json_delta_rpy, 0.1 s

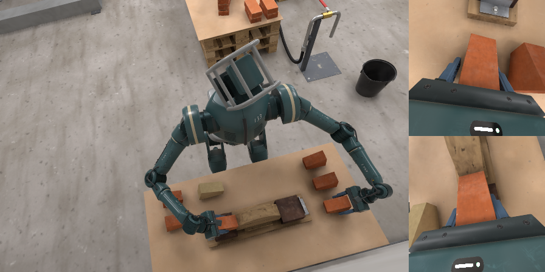R 454 -181 111, -2 62 -78, 100 4 1, 54. L 472 382 39, -4 -61 -79, -100 7 0, 70. Base. Camera 679 -173 1338, -50 0 -86, 19 97 -12

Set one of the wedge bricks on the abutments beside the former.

{"right": {"position": {"x": 0.1, "y": 0.5, "z": -2.2}, "rotation": {"roll": -0.3, "pitch": 0.2, "yaw": 0.0}, "grip": 0.65}, "left": {"position": {"x": -0.1, "y": 0.0, "z": 0.0}, "rotation": {"roll": 0.0, "pitch": -0.5, "yaw": 0.0}, "grip": 0.27}}
